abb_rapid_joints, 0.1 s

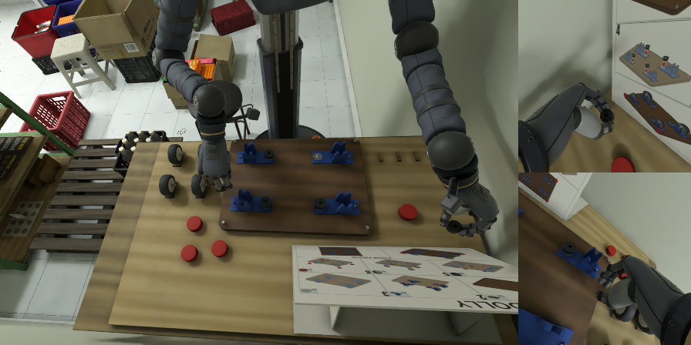R joints -11 31 -5 122 7 -76 40, 427 -314 924, 0 0 -100, 95 -33 0, 12, tips 15 33 125, 24 61 126, 6 60 126, -10 40 66, -21 39 59. L joints 44 1 -27 51 -14 -73 78, 707 173 918, 12 -10 -99, -65 -76 0, 22, tips 15 -28 125, 23 -65 125, 6 -65 125, -10 -43 56, -22 -42 51. Torso joints 842. Camera 801 -253 1548, -51 4 -86, 25 96 -11
T_ROB_R: MoveAbsJ [-11.1,31.0,-5.4,122.3,6.7,-75.6,39.8], vmax, fine, tool0;
T_ROB_R: g_MoveTo 12.0;
T_ROB_R: Set_thumb [15.3,33.3,124.7];
T_ROB_R: Set_index [23.9,60.6,125.5];
T_ROB_R: Set_middle [6.3,60.1,125.5];
T_ROB_R: Set_ring [-10.2,40.0,66.0];
T_ROB_R: Set_little [-21.5,39.3,59.3];
T_ROB_L: MoveAbsJ [44.1,1.2,-27.5,51.5,-13.9,-72.9,77.7], vmax, fine, tool0;
T_ROB_L: g_MoveTo 22.0;
T_ROB_L: Set_thumb [15.1,-27.9,124.5];
T_ROB_L: Set_index [23.5,-64.8,125.5];
T_ROB_L: Set_middle [6.2,-65.1,124.9];
T_ROB_L: Set_ring [-10.0,-42.9,55.9];
T_ROB_L: Set_little [-21.9,-41.8,50.7];
Set_torso [841.8];

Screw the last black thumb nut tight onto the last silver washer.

T_ROB_R: MoveAbsJ [-11.1,31.0,-5.4,122.4,6.6,-75.6,39.8], vmax, fine, tool0;
T_ROB_R: g_MoveTo 12.1;
T_ROB_R: Set_thumb [15.5,33.3,124.7];
T_ROB_R: Set_index [24.0,60.5,125.5];
T_ROB_R: Set_middle [6.3,60.2,125.6];
T_ROB_R: Set_ring [-9.9,40.0,66.0];
T_ROB_R: Set_little [-21.3,39.3,59.3];
T_ROB_L: MoveAbsJ [42.4,2.3,-30.0,56.9,-11.5,-74.5,75.5], vmax, fine, tool0;
T_ROB_L: g_MoveTo 7.0;
T_ROB_L: Set_thumb [16.2,-42.6,120.8];
T_ROB_L: Set_index [22.3,-57.6,123.5];
T_ROB_L: Set_middle [6.1,-57.9,122.4];
T_ROB_L: Set_ring [-10.1,-43.2,55.8];
T_ROB_L: Set_little [-21.6,-41.7,50.6];
